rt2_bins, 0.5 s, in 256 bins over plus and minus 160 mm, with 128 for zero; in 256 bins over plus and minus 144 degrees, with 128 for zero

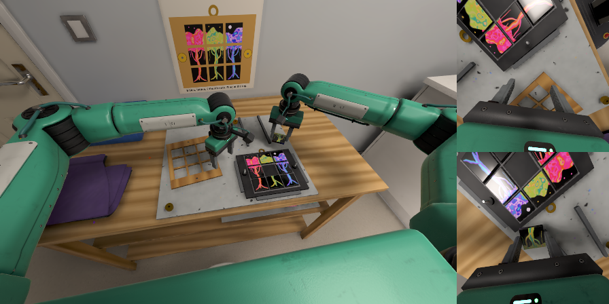R 594 -306 78, 0 1 -100, 50 87 0, 49. L 519 -60 79, 0 -1 -100, -66 75 -1, 76. Base. Head -10 49. Camera 133 -15 557, 65 -11 -75, -17 -99 0

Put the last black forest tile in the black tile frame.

0 48 174 125 128 128 150 164 172 205 119 128 128 104 78 128 128 128 128 128
